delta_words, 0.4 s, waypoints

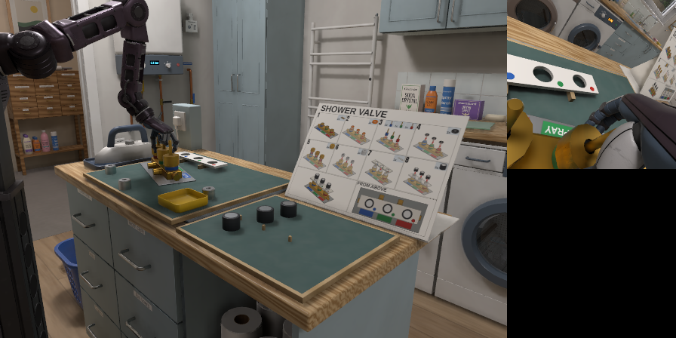R -301 282 1261, 0 100 0, 100 0 -4, 46, tips 13 10 104, 20 68 105, 5 68 105, -8 34 50, -18 33 45. Base. Camera 372, 0 27 96, 100 0 0

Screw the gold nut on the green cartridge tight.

R left 1 cw 50 close 15t500511499i499493499m500493499r500501499l500501498 B500500500
